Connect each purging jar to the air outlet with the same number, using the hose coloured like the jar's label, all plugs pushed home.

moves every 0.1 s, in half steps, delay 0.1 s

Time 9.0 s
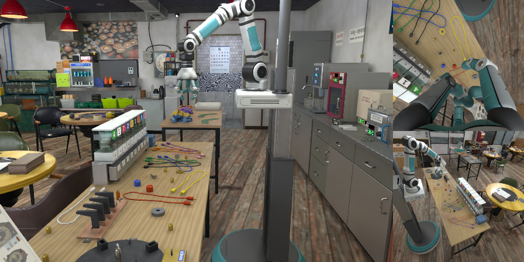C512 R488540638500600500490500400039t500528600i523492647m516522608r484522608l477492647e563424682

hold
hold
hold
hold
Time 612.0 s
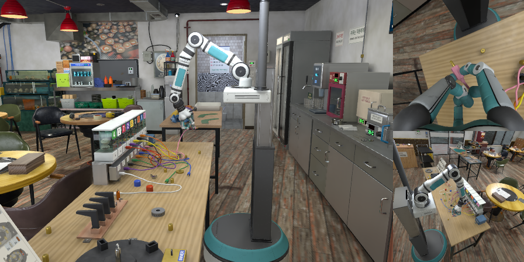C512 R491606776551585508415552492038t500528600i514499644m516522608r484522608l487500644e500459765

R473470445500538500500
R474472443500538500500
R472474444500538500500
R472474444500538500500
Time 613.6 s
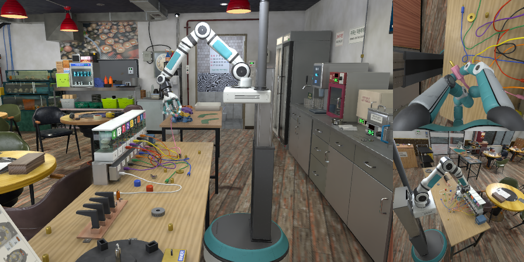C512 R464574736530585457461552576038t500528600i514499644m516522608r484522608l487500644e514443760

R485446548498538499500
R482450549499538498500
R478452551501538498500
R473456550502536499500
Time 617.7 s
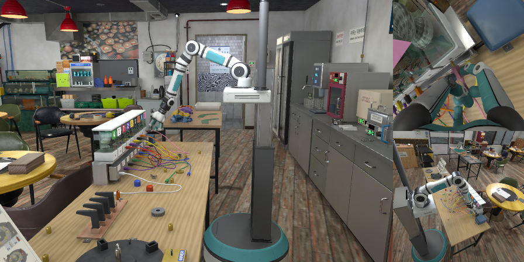C512 R415614788446584494584552484038t500527600i514499644m516522608r484522608l487500644e495471778

R496498501501500502500
R496498499500500508500
R496498501500502513500
R497498503501502510500
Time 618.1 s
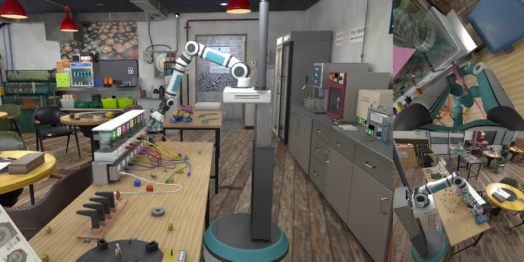C512 R414614788443582494582555484038t500528600i514500643m516522608r484522608l487500644e495472778

R495498504
R494498502
R494498502
R494496500
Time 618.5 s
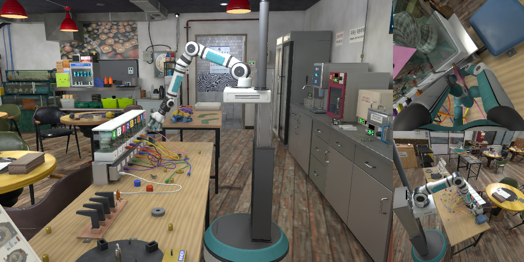C512 R413614789441580495580558484038t500528600i513501643m516522608r484522608l487502643e495473778

hold
R496496501
hold
hold
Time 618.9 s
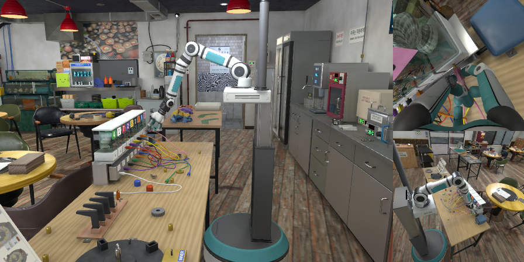C512 R413614788441580495580558483038t500528600i513502643m516522608r484522608l487502643e495473778

R494498502
R490496503
R489496503
R488496502
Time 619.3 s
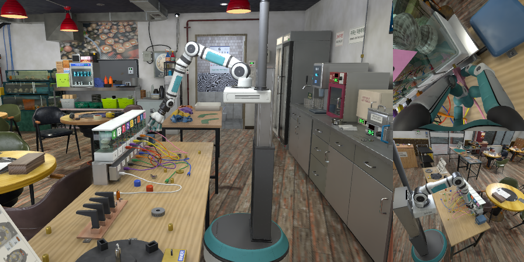C512 R412614789441581495580558483038t500528600i513503643m516522608r484522608l487503643e495473778

R486496502501500502500
R486494502
R490496501
hold
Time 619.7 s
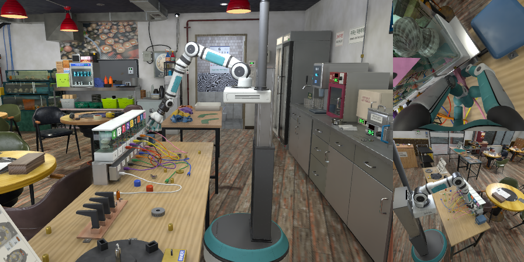C512 R411614789441580495580558484038t500527600i513504642m516522608r484522608l487505642e494474778

hold
hold
Ri503497499l497497499
Ri508495500l492495500
Ri508494500l492494500
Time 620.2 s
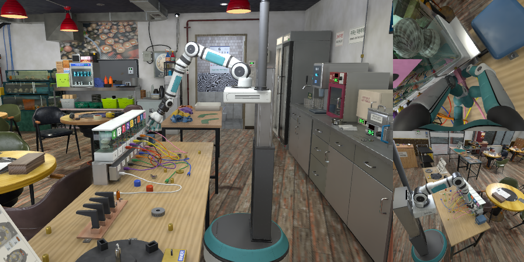C512 R410613789441580495580558484038t500528600i515504642m516522608r484522608l486504641e494474778

Ri508495499l492495500
Ri505495502l494495502
Ri501496504l499495504
Ri496498503l503497503
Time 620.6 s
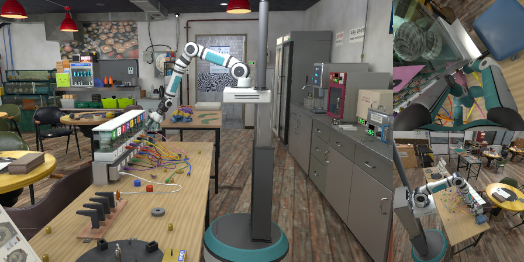C512 R409613789440580495580558484038t500527600i523496643m516522608r484522608l477497643e494474778

Ri495498502l504498502
R502498501i497499502l503499502
hold
Rl501497503
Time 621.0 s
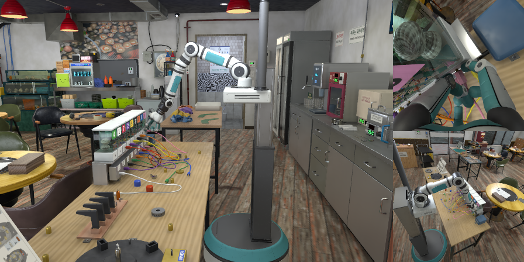C512 R410613789440580495580558484038t500528600i519495646m516522608r484522608l480495646e494474778

Ri501499501l501496502
R504494501500498500500i501498501l500495502
R521470500500490500500i500499500l499494501
R541446498500482500500l498494500
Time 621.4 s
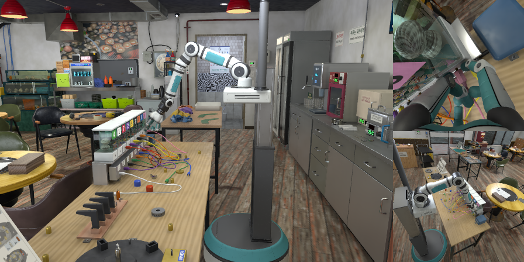C512 R411611789441580493580558487038t500528600i520493647m516522608r484522608l481492648e496471779

R560440497500476500500l498500499
R570448496500478500500l499503499
R578460495498496501500l500504499
R585472491498516501500
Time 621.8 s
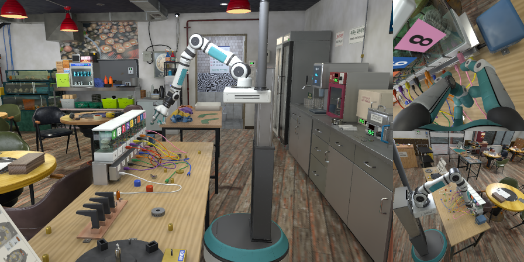C512 R423600788442580486581559497038t500527600i519493647m516522608r484522608l480492647e503461780

R581478490500524500500
R569482492500522500500
R541490496499512498500
hold
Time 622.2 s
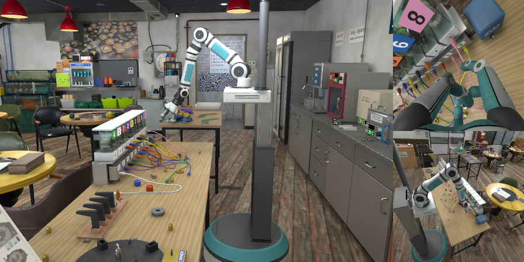C512 R440596786440580495580558484038t500528600i519493647m516522608r484522608l480493647e510450778

R501500502
R502500501500500500500
hold
R502496501
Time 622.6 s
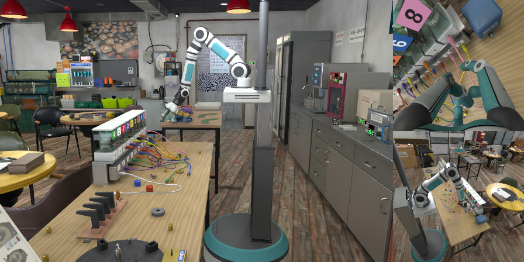C512 R440596786441580495580558484038t500528600i519493647m516522608r484522608l480493647e510450778

B500501500
B500506500
B500516500
B501528500
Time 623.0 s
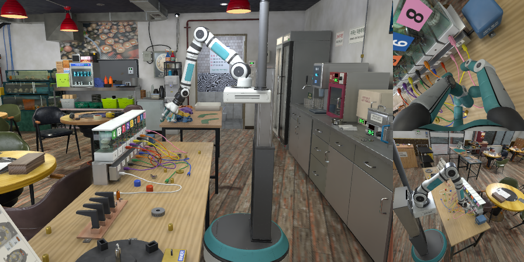C512 R439596785440580495580558484038t500528600i519493647m516522608r484522608l480493647e510450777

B501539500
B501548499
B501555499
B501559500
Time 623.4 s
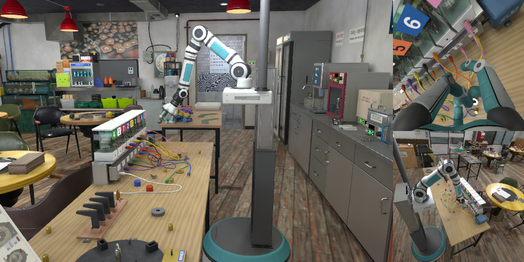C512 R436596764440580495580558484038t500528600i519493647m516522608r484522608l480493647e507450755

B501560500
B501560499
B501558499
B500554500
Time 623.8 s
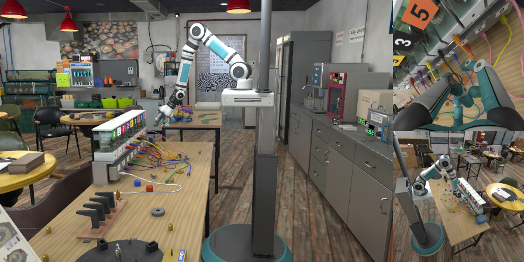C512 R433596741440580495580558484038t500527600i519493647m516522608r484522608l480493647e504450735

B500547500
B500539500
B501529500
B501517499
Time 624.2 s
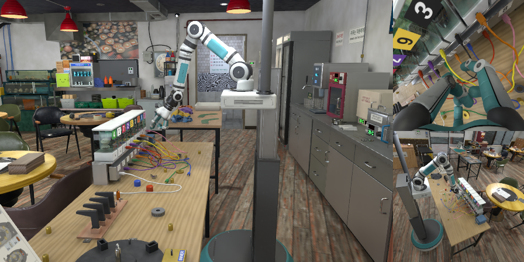C512 R431596721440580495580558484038t500528600i519493647m516522608r484522608l480493647e502450714

B500506499
hold
hold
hold
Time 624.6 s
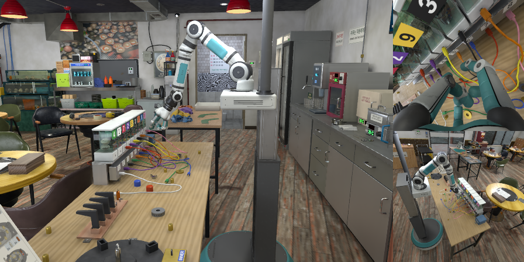C512 R431596719440580495580558483038t500528600i519493647m516522608r484522608l480493647e501450710

hold
hold
hold
hold
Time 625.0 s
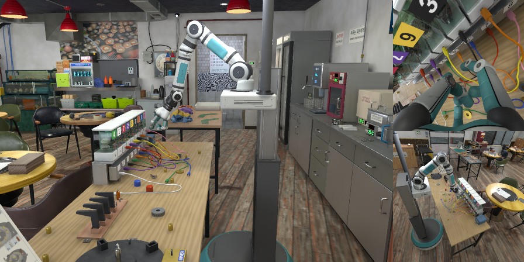C512 R430596719440580495580558484038t500528600i519493647m516522608r484522608l480493647e501450710

R506498498500498500500
R526498477500486500500
R549498456502474499500
R559498446502468499500
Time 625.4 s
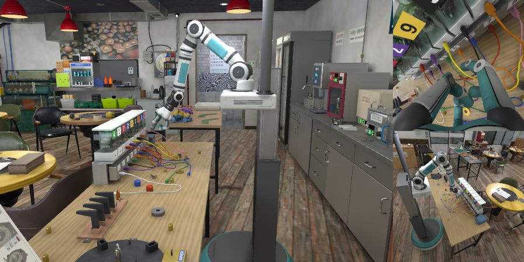C512 R436596714441580490581558492038t500528600i519493647m516522608r484522608l480493647e502449709

R560500444504464499500
R557500447504462499500
R554500450503464497500
R550500453501464497500
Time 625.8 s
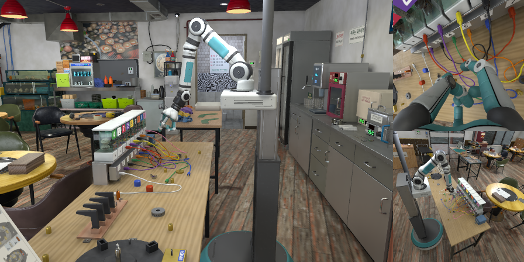C512 R448596702447582477581557516038t500528600i519493647m516522608r484522608l480493647e505446708

R547498456502464499500
R548498458502464499500
R547500456504464499500
R547500456504464499500
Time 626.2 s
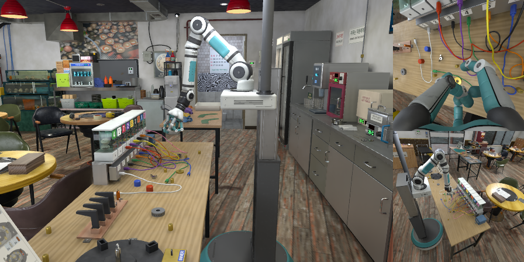C512 R457596693454583467575556536038t500528600i519493647m516522608r484522608l480493647e506445707

R547502456503464501500
R547502456503464501500
R547504456502464499500
R545508457503464501500
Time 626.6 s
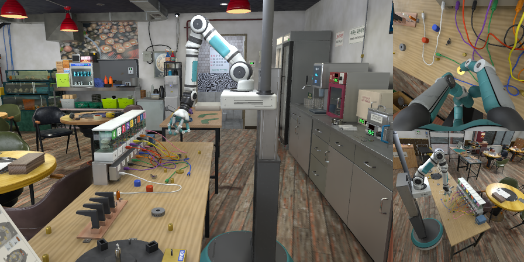C512 R468597681466584457560554559038t500527600i519493647m516522608r484522608l480493647e506444704

R545512457503464501500
R545516457503466501500
R544522459503464501500
R541530464503464501500
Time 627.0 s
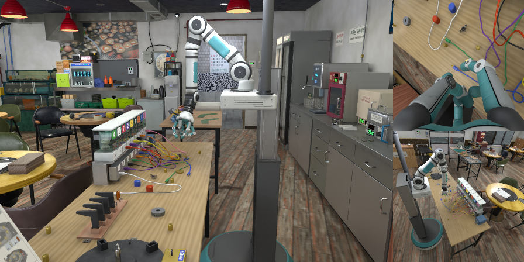C512 R477600672476584452544554572038t500528600i519493647m516522608r484522608l480493647e503446701

R534538468503464501500
R528548475503464501500
R521556481503466501500
R517564486503470503500
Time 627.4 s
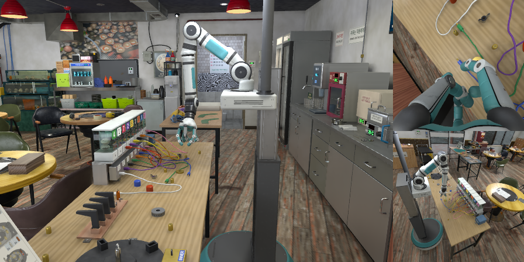C512 R484612665490585449519552583038t500528600i519493647m516522608r484522608l480493647e493456697

R514572490501474504500
R510582493501484502500
R509588495
R506582498
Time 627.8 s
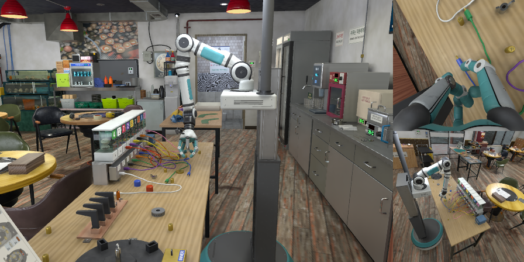C512 R487630663496586449507552585038t500528600i519493647m516522608r484522608l480493647e482475696

R504566501
R503536501
hold
hold
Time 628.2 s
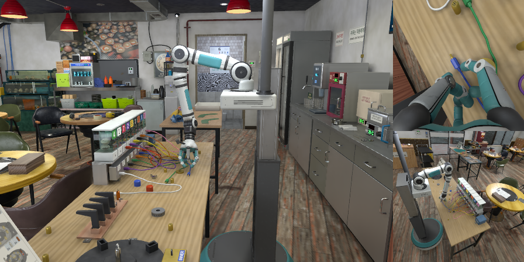C512 R487639663495586449507552585038t500528600i519493647m516522608r484522608l480493647e478484696

hold
R507514483
R513530467
R511534474
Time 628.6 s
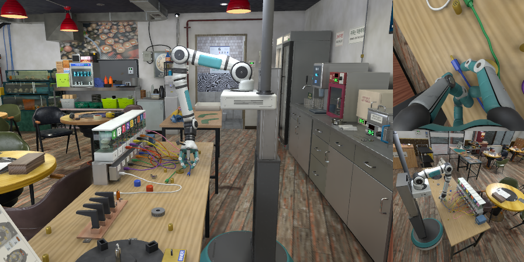C512 R488642660495586449507551585038t500528600i519493647m516522608r484522608l480493647e478486695

R505528490t500500498
R503520501
R503512503
hold
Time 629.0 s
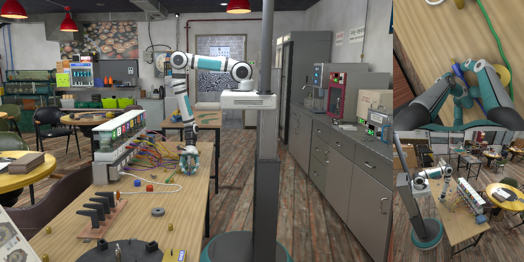C512 R489647658495586449507551585038t500528598i519493647m516522608r484522608l480493647e476493691

R503500501
Rt500500501
hold
Rt500500502i497501500l503501500
Ri494502497l506502497
Ri494502497l506502497
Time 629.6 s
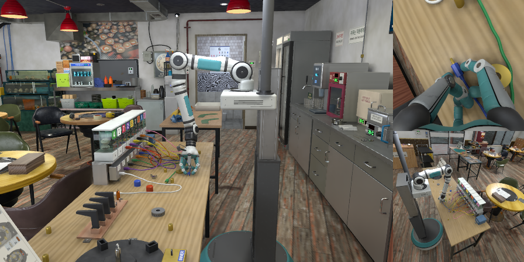C512 R489648658495586449507551585038t500528599i519494647m516522608r484522608l481494647e476494691

Rt500500498i494502497l506502497
Rt500500499i494502497l506502497
Rt500500499i494502497l506502497
Rt500500499
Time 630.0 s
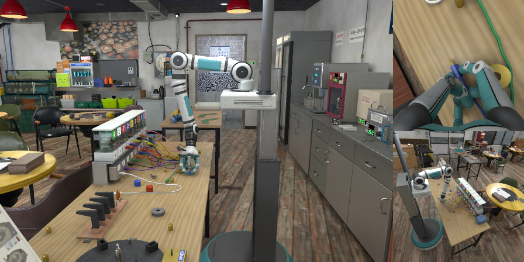C512 R489648658495586449507551585038t500528599i514496644m516522608r484522608l486496644e476494691

Rl505501497
Rt500500501
hold
Rt500500502
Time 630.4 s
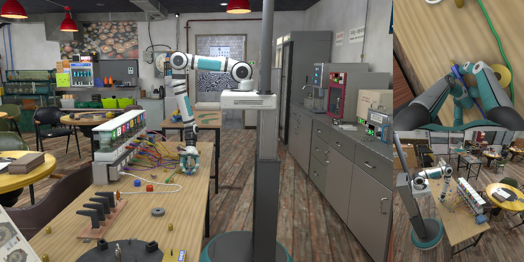C512 R489648658495586449507551585039t500528598i514496644m516522608r484522608l486496644e476494691

hold
hold
R503506501
R503510501
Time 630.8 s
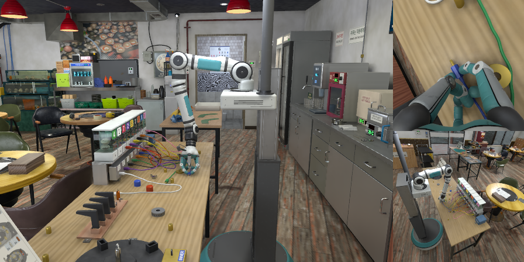C512 R489648658495586449507551585038t500528600i513496644m516522608r484522608l486496644e475494691

R501508502
hold
hold
Ri491503499l509503499
Ri485506491l515505492
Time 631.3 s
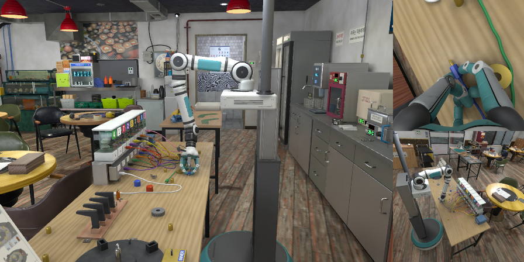C512 R488649658495586449507552585039t500528600i513495644m516522608r484522608l486495644e475495691

hold
Rl515505490
Ri485505490
Ri485504491
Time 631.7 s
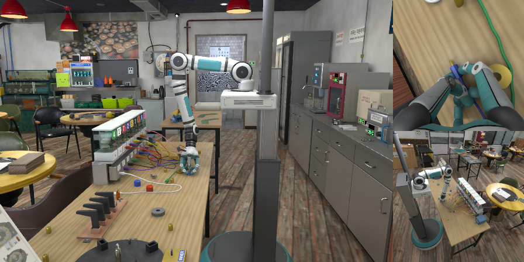C512 R488649658495586449507552585039t500528600i512496644m516522608r484522608l486496644e475495691

hold
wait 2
R503492501
R503482501
R503484501
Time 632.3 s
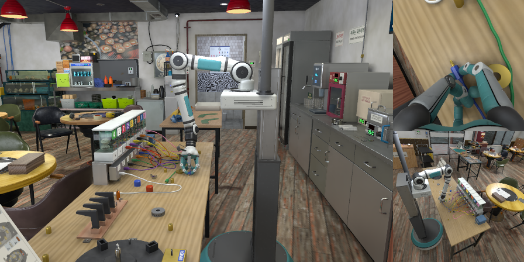C512 R488647658495586449508551585039t500528600i512499644m516522608r484522608l486498644e476493691

R503492501
R503496501
hold
R503492501
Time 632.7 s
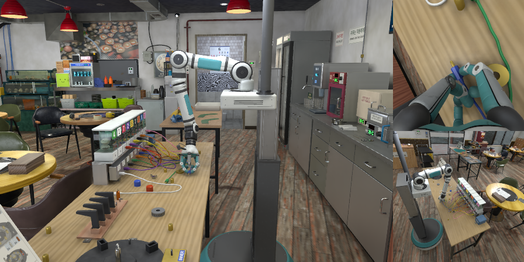C512 R489646658495586449507551586039t500528600i512499644m516522608r484522608l486499644e476492691

R502462508
R502428512
R491416511
R475418508499502498500
